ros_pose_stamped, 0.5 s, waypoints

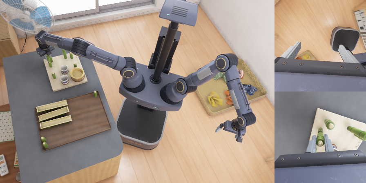R 73 -798 137, -5 -10 -99, -88 48 0, 21. L 306 497 275, 0 0 -100, 0 -100 0, 110. Camera 938 -37 1509, -51 -4 -86, -27 95 12
right_pose: {position: {x: 0.0733, y: -0.7985, z: 0.1368}, orientation: {x: 0.510, y: -0.858, z: 0.029, w: 0.044}}
right_gripper: {position: 0.0209}
left_pose: {position: {x: 0.3061, y: 0.4966, z: 0.2753}, orientation: {x: 1.000, y: 0.000, z: -0.001, w: 0.000}}
left_gripper: {position: 0.1100}

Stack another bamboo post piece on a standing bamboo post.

right_pose: {position: {x: 0.0747, y: -0.7968, z: 0.1371}, orientation: {x: 0.511, y: -0.858, z: 0.029, w: 0.045}}
right_gripper: {position: 0.0000}
left_pose: {position: {x: 0.3057, y: 0.4968, z: 0.2753}, orientation: {x: 1.000, y: 0.003, z: -0.001, w: 0.001}}
